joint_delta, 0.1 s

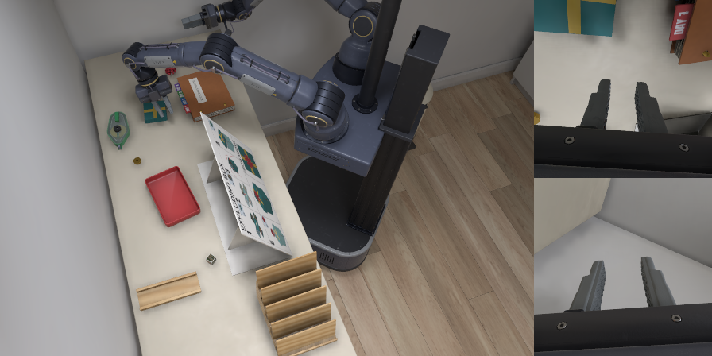R joints 4 67 -4 76 119 50 -97, 724 -65 114, 74 67 -11, -23 41 88, 36. L joints 4 63 -11 45 -16 89 126, 580 317 85, -34 7 -94, -73 -65 21, 25. Torso joints 580. Base. Camera -200 1134 1394, 23 -47 -85, -90 -44 0

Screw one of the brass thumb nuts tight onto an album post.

L545509496459498503445514 B500500500
